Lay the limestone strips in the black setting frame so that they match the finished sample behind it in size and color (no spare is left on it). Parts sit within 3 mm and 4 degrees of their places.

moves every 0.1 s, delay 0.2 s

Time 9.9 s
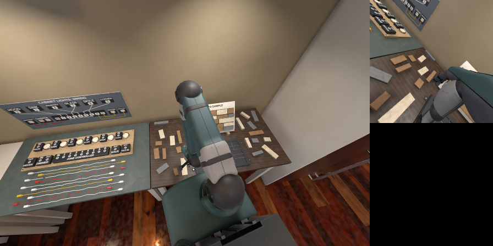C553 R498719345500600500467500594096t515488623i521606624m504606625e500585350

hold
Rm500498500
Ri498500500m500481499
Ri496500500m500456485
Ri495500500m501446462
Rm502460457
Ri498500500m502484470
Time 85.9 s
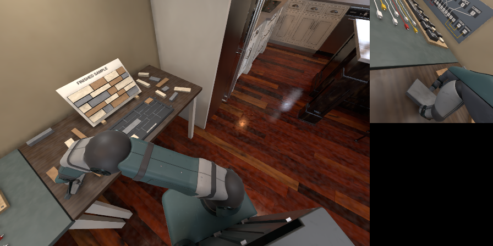C553 R359682295500600503401499510022t515520624i515571625m507544565e454571285

R514457513502499499500
R526464523504499499500
R535477531505500499500
R540489536505501499500
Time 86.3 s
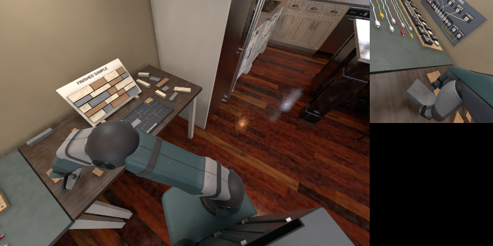C553 R363667299500600505400499509023t515520624i515571625m507545563e460562286

R542494538506501499500
R543496539506501499500
R543496540506501499500
R543497540506502498500
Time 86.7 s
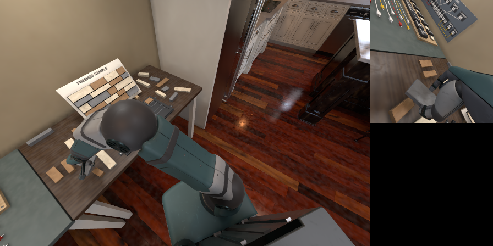C553 R380663314500599513401499510023t515520624i515571625m507545563e471552290

R543497540506502498500
R543496540506502499500
R541496538506503499500t503518497
R533498531505502499500
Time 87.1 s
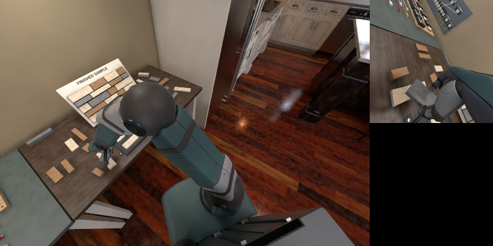C553 R398661330502598522401500513023t515520624i515571625m507545563e480545294

R524499523504502499500
R513499513502501499500
hold
hold
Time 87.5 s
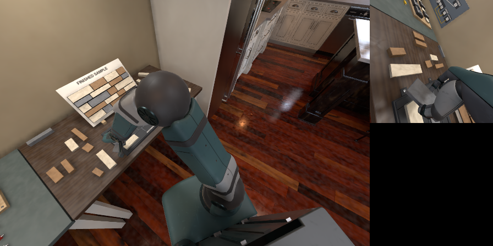C553 R410660341504596528401499516023t517520624i515572625m507545563e487542297

Rt500518496
hold
hold
B504500497
B514500489
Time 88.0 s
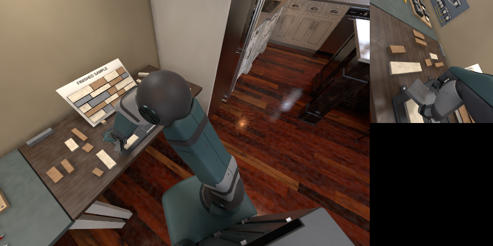C553 R410660341504596528401500516023t517520624i515572625m507545563e487542298

B528499478
R500501503 B542499468
R500500503 B553498461
B559498456
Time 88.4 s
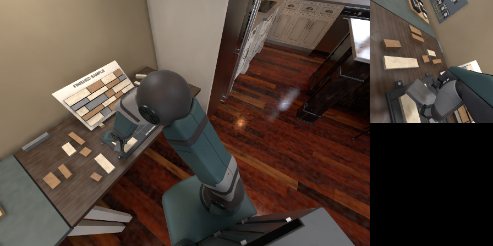C553 R410660342504596528401500516023t516520624i515572625m507545563e487542299

B560498454
R501500500 B557498456
B549498461
B538499471
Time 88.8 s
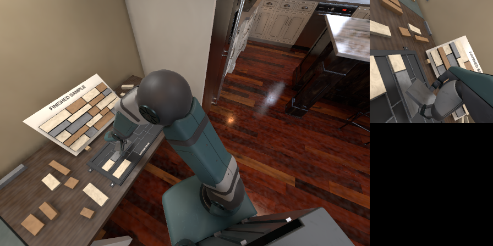C553 R410660342504596528401500516023t516520624i515572625m507545563e488542297

B524499483
R500498497
R500498498
hold
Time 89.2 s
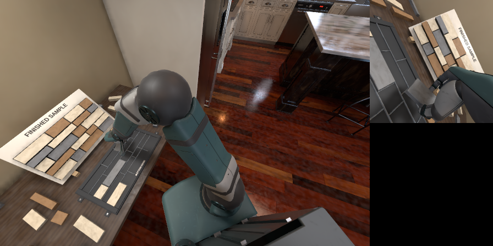C553 R411661341504596528401500516023t516520624i515572625m507545563e488542297

hold
R510501504500502500500
R521502505500503500500
R534503509500505500500
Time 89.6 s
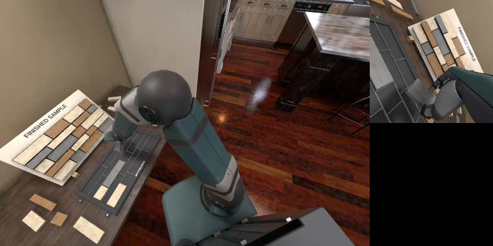C553 R410660342504596528401500516023t516520624i515572625m507545563e487542297

R543505513500508500500
R548506515500509500500
R549507514500509499500
R543513513500508499500
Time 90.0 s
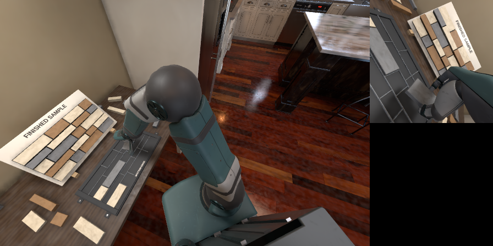C553 R423662345506596527403500523023t516520624i515572625m507545563e492540298

R533518511500507500500
R520522508
R510520504500502499500
R504512502
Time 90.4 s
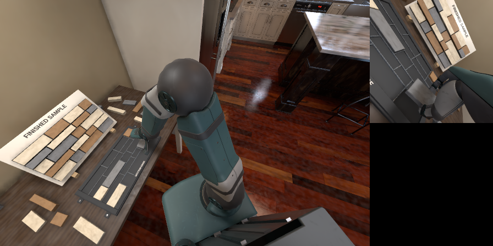C553 R440667350509596526406500534023t516520624i515572625m507545563e496539301

R502504501
hold
hold
R500505501502499500500
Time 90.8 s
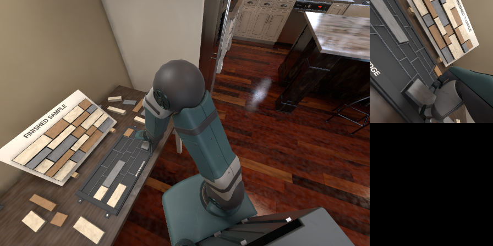C553 R443673351510596526407500536023t516520624i515572625m507545563e494541305

R500510501502498500500
R500512500
R500510500501499500500
R500508500
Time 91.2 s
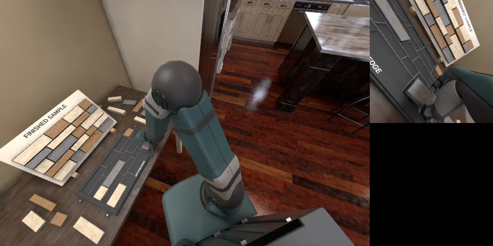C553 R443675351510595528406500535023t516520624i515572625m507545563e492543306

R500506500t499514497i501486497
R500504500t500505499i501495499
Rt500499500i500501500
Rt501497500i500503500
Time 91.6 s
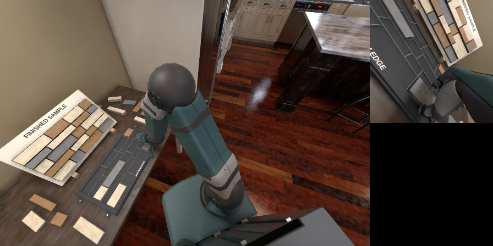C553 R443679351510595529406500534023t516520624i515572625m507545563e489545308

Rt501494500i500504500
Rt501493500i500506500m500499505
Rt500494500i500504500m500498507
Rt500495500m500498507
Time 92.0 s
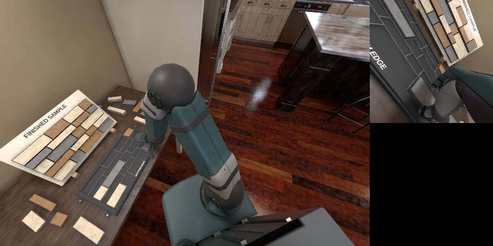C553 R443679351510595529406500534027t515518624i515575625m507545563e489545309

Rm500500506
hold
Rm500501503
hold
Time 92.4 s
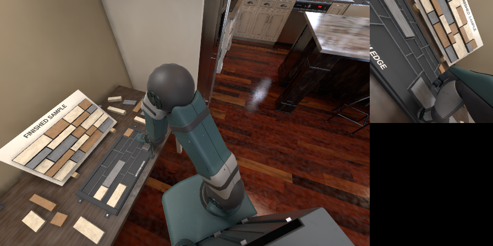C553 R443679351510595529406500534033t515513624i515579625m507543571e489545309

Rt501499501
R500499500
R500490500
R500480500t500499500i500502500
R502470505499503501500t500501500
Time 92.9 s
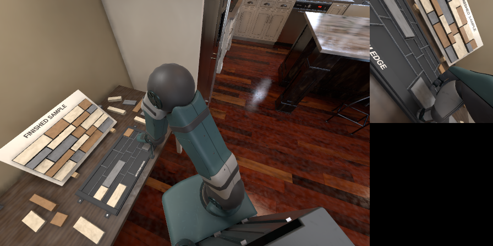C553 R443678351510595529406500534034t515512625i515579625m507544574e489545309

R505467512497506501500i500501500
R508475523495511502500
R511487532494516503500
R512495537493518504500
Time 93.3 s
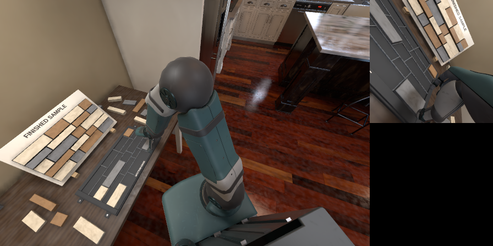C553 R444666354511596526408500539035t516512625i515581625m507544574e497539303

R514498539494518504500
R515499539494518504500
R515500540495518505500
R515500540495518505500
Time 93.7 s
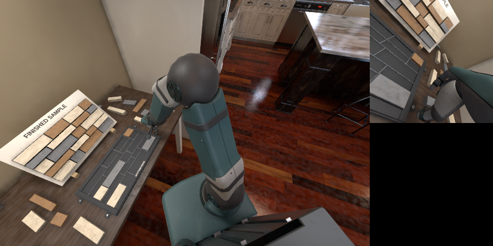C553 R449664369510599513421500562035t516513625i515581625m507544574e500539307

R517500540495518506500
R517499540496518506500
R517499541497518506500
R517500541497518507500
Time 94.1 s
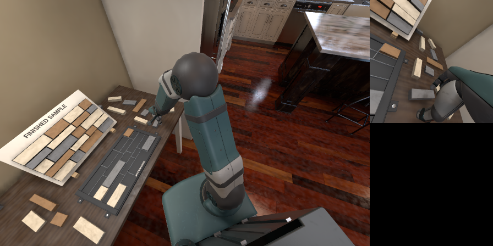C553 R454665384505600503440500580035t516513625i515581625m507544574e502543314

R518500542497518507500
R518500542497518507500
R518500542498517508500
R518500541499517508500
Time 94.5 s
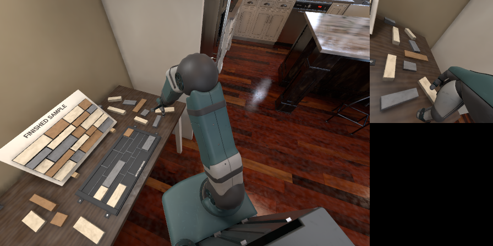C553 R460664401495600498464500593035t516513625i515581625m507544574e503547322

R517500538499516508500
R513504528499512506500
R509507517500507504500
R505505508
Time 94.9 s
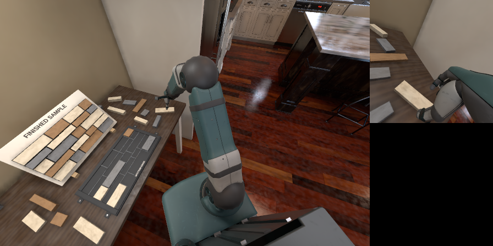C553 R466665417483598497487500599035t516513625i515581625m507544574e506552330

hold
hold
hold
R495508500
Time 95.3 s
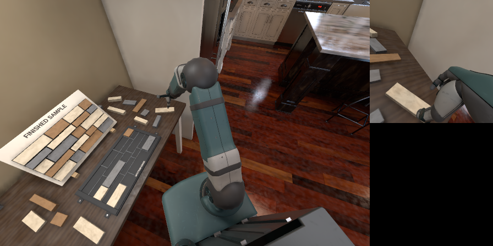C553 R468666421480598498491500600035t516513625i515581625m507544574e506555333

R490517500500500501500
R486525500500500502500
R484526501500500502500
R488523500
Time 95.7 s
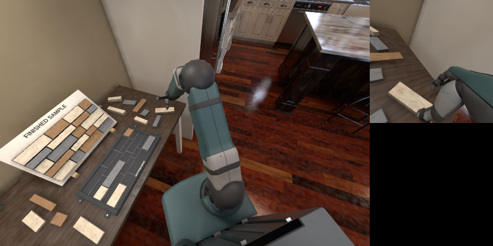C553 R465671421479598498491500600035t516513625i515581625m507544574e505557334

R494518500
R498515499
R499512500
R499508500
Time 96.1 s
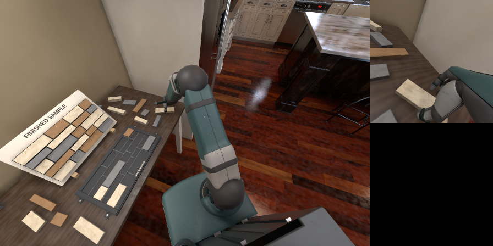C553 R461680421478598498490500600035t516513625i515581625m507544574e501563339

R500502500500500500500
hold
Rt499505500i500495500
hold
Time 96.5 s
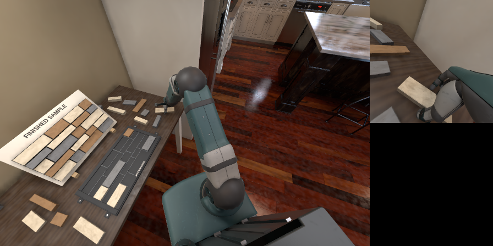C553 R461683421478597498490500600035t516513625i515581625m507544574e501566340

Ri500495500
Rt500505499i500495500
Ri500495500
Rt500505500i500495500
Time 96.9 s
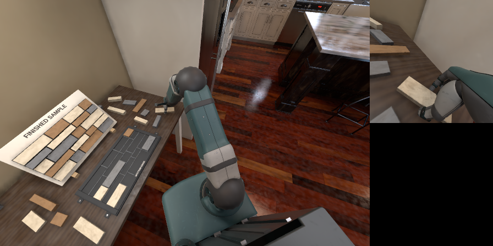C553 R461683421478597498490500600027t515517625i515575625m507544574e501566340

Rt500503500
Rt501510498i501490498m500500497
Rt501517496i502483496
Rt501518496i502482495m500500497
R500500500t501519496i502481495m500500497
Rm500500497
Rm500500497
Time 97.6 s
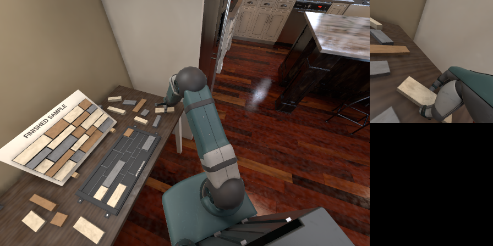C553 R461683421478597498490500600022t515521624i515572625m507544571e501566340

Rm500500497
hold
R500498500m500500497
R500490500
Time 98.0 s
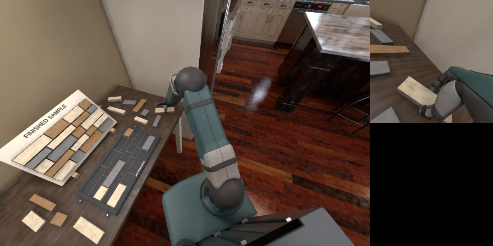C553 R461683421478597498490500600022t515520624i515572625m507544567e501566340

R499478498
R495464492500498500500m500501498
R490457484500496500500
R481466471500494499500
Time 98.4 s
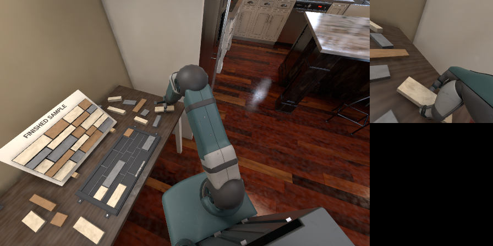C553 R461677420478597498490500599022t515520624i514572625m507544564e501563338

R474480461500491499500
R469491455500489499500
R467497452500489499500
R467499451500488499500
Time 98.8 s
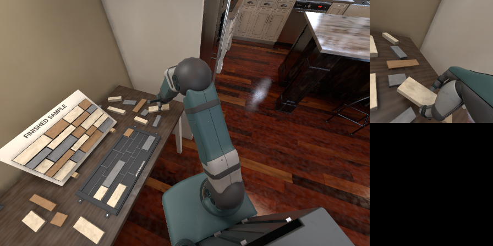C553 R452665407479598496480499598023t515520624i514572625m507545563e501552328

R467500452500488499500
R466500452500487499500
R466500451500487499500
R466499451500487499500
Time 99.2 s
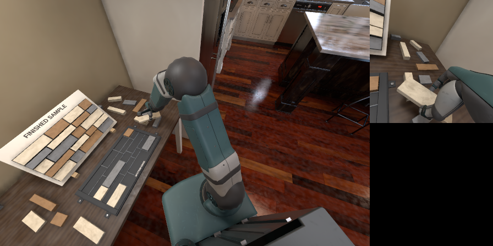C553 R439665388482598494464499593023t515520624i514572625m507545563e497548319

R466499451500487499500
R466499450500487499500
R466499450500487499500
R467500450500487499500
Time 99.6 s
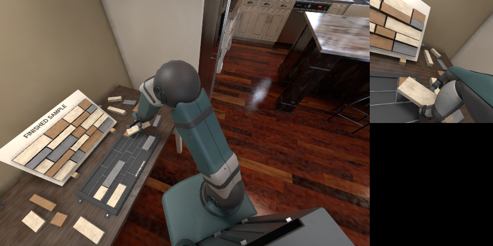C553 R426665368485599491446499584023t515520624i514572625m507545563e492545311

R466500450500486499500
R466499450501486499500
R467499450501486500500
R467499450500487500500
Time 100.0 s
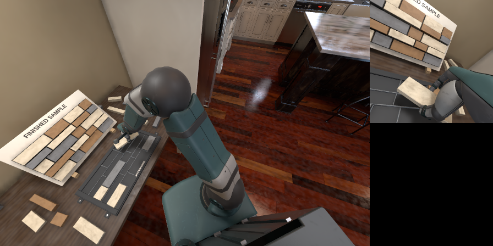C553 R413665348489599490431500572023t515520624i514572625m507545563e487544304

R466500450500487500500
R466500450500487500500
R467499450500487500500
R468499450501487500500
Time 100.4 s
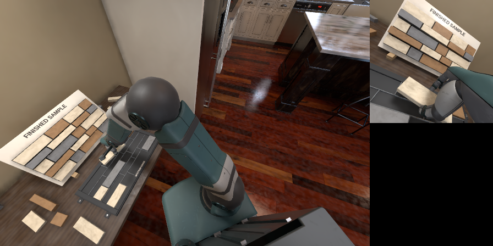C553 R400665328492599489418500558023t515520624i514572625m507545563e482545297

R468500451501488500500
R471507456500489500500
R477515463500492500500
R486521476500495500500
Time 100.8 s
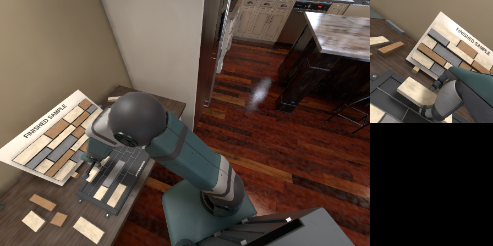C553 R387665308495599489409500542023t515520624i514572625m507545563e476548290

R494521488
R498514496
hold
hold
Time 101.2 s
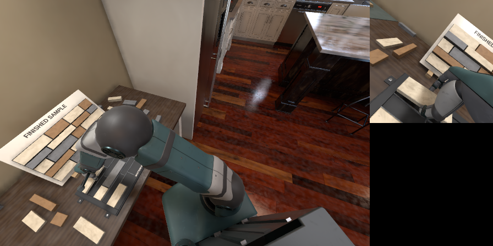C553 R382673300496599489407500536023t515520624i514572625m507545563e468554287

R501499500
hold
R500503501
R500507501501499500500
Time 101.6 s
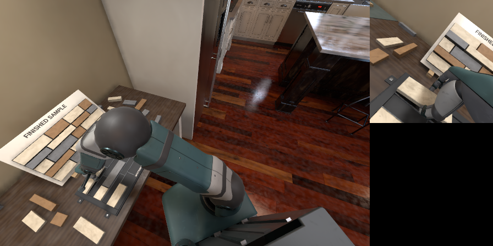C553 R382674300496599489407500536023t515520624i514572625m507545563e467554287

R500509501
R500507500
R500505500
R500505500t500515497i502486497
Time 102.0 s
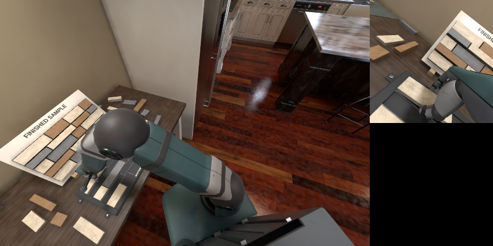C553 R382677300496599489406500535023t515520624i514572625m507545563e466556288

Rt500505499i501495499
Rt500499500i500501500
Rt500497500i500503500
Rt500495500i500505500
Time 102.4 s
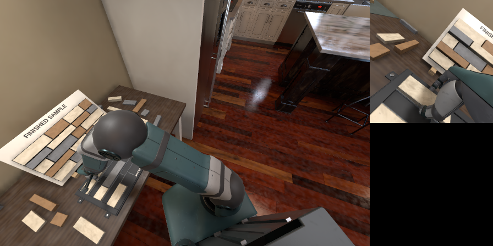C553 R381679300496599489406500535024t514520624i515572625m507545563e465557288

Rt500494500i500506500m500499505
Rt501497500m500498507
Rm500498507
Ri501500500m500500506
